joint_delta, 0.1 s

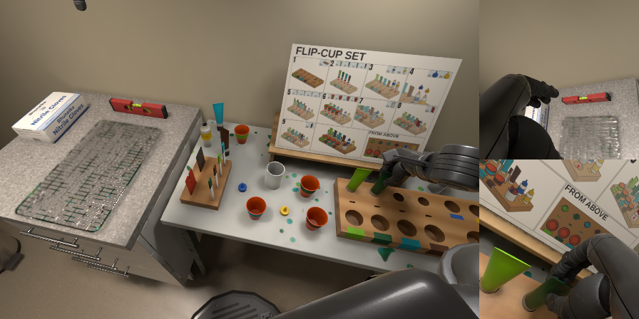R joints 60 111 -91 128 34 -45 83, 282 -517 117, 3 -1 -100, 83 -56 3, 7, tips 15 34 124, 24 56 126, 7 57 125, -10 43 56, -22 41 51. L joints 106 12 -54 62 56 -105 38, 581 92 513, 0 0 -100, -100 0 0, 96, tips 15 12 123, 21 -106 124, 4 -106 125, -13 -107 122, -28 -104 102. Torso joints 352. Base. Head -17 50. Camera 68 -25 619, 61 -19 -77, -29 -96 0

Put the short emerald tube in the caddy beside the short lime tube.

R500499499499499500501501t500499500i500501500m500501500r500500500l500500500 L500500500499500500500500 B500500500 E500500
